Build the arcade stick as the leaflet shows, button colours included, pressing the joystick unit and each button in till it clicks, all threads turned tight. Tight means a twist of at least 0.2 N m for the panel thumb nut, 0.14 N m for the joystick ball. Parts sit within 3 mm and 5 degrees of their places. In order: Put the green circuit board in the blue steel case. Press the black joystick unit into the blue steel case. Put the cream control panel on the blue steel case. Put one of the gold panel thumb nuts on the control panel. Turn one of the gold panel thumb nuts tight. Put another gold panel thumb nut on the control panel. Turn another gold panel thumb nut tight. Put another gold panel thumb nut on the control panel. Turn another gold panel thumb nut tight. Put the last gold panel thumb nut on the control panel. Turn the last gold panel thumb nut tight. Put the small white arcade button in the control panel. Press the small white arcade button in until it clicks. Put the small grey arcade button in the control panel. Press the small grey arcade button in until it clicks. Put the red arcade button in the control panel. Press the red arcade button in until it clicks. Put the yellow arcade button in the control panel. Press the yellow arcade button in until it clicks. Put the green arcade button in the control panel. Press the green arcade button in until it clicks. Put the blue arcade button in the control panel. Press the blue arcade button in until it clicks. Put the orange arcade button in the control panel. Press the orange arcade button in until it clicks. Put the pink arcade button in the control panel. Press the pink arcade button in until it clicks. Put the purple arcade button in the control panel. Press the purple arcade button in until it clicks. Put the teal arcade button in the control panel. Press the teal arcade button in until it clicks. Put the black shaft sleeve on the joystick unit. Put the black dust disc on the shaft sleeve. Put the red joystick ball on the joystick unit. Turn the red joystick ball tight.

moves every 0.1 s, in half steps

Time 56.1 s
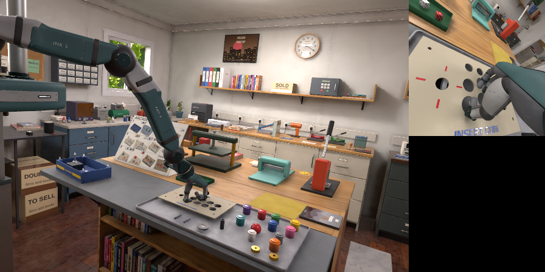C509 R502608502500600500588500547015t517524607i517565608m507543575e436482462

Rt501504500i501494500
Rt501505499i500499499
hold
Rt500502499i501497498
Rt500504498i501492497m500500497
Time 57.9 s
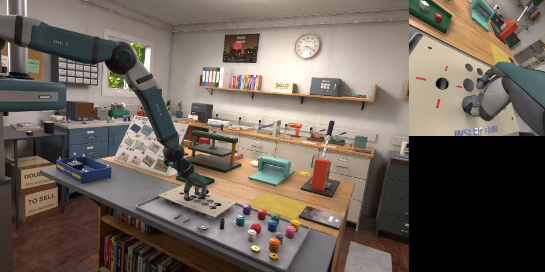C509 R502606502500600500588500547009t518529607i518562608m507544564e436480462

R500486500
R500494500
hold
hold
R500490500
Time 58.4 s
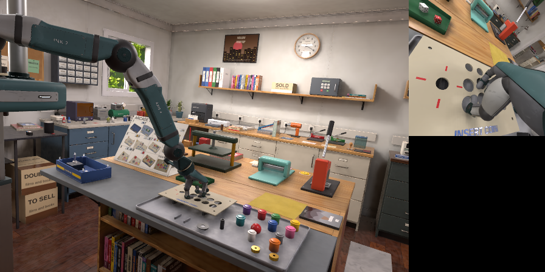C509 R502604502500600500588500547010t518529607i518562608m507544563e436478462

R500482500
R500478500
R498476499
R500466500
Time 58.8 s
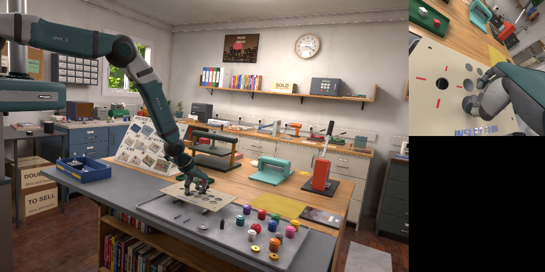C509 R502600502500600500588500547010t518529607i518562608m507544563e436474462

R500454500
R500448500
R498444499
R495438494
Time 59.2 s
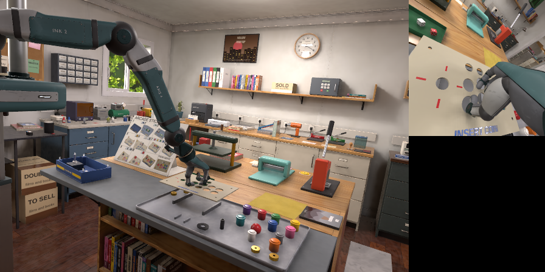C509 R502591502500600500588500547010t518529607i518562608m507544563e435464462

R489434486500502500500
R476442468500504500500
R463458449499506502500
R454476438499506502500
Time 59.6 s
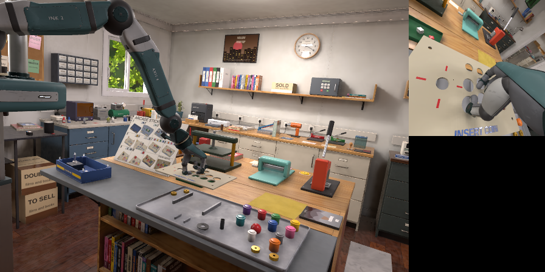C509 R498578495500600500589500545010t518529607i518562609m507545563e433450458

R452492436500506500500
R460500444500506500500
R470500460499506502500
R485500479
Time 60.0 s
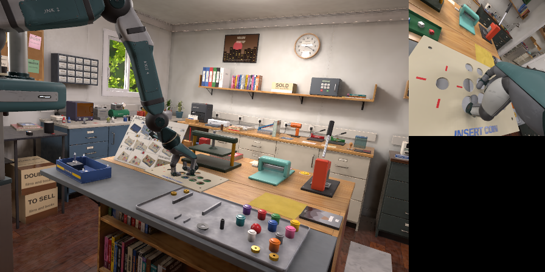C509 R489577484500600500591500541010t518529607i518562609m507545563e433443454

hold
R501498498
hold
hold
B497500500
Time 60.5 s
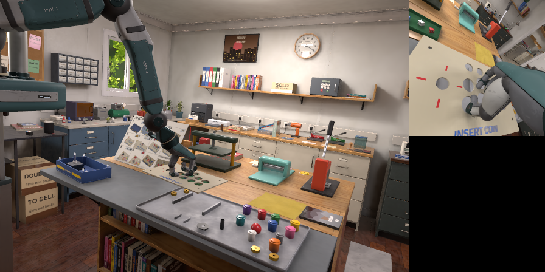C509 R489577483500600500591500541010t518529607i518562609m507545563e433443454

B491500499
B483500497
B476500495
B470500494
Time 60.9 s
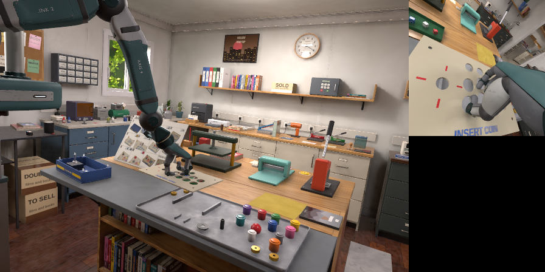C509 R483577485500600500592500540010t518529607i518562609m507545563e427443456

B464500493
B458500492
B452501491
B447501490
